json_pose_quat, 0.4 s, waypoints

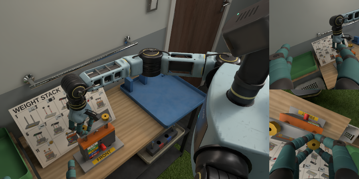R 532 45 220, 0 0 -100, 13 99 0, 1, tips 20 -8 129, 19 9 129, -19 7 130, -19 -10 130. L 444 323 416, 77 -63 -7, -62 -72 -32, 112, tips 19 66 131, 19 -66 131, -19 -66 131, -19 66 131. Base. Camera 190 451 871, 24 -71 -66, -94 -34 3
{"right": {"position": [0.532, 0.045, 0.220], "rotation": [0.002, 0.063, 0.998, -0.002], "gripper": 0.001, "thumb": [0.020, -0.008, 0.129], "index": [0.019, 0.009, 0.129], "middle": [-0.019, 0.007, 0.130], "ring": [-0.019, -0.010, 0.130]}, "left": {"position": [0.444, 0.323, 0.416], "rotation": [0.123, 0.641, -0.353, 0.670], "gripper": 0.112, "thumb": [0.019, 0.066, 0.131], "index": [0.019, -0.066, 0.131], "middle": [-0.019, -0.066, 0.131], "ring": [-0.019, 0.066, 0.131]}, "base": [0.000, 0.000, 0.000]}

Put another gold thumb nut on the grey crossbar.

{"right": {"rotation": [0.001, 0.116, 0.993, -0.002], "gripper": 0.000, "thumb": [0.019, -0.009, 0.129], "index": [0.019, 0.005, 0.127], "middle": [-0.019, 0.004, 0.127], "ring": [-0.019, -0.005, 0.127]}, "left": {"position": [0.444, 0.322, 0.416], "rotation": [0.124, 0.641, -0.355, 0.669]}, "base": [0.000, -0.001, 0.001]}
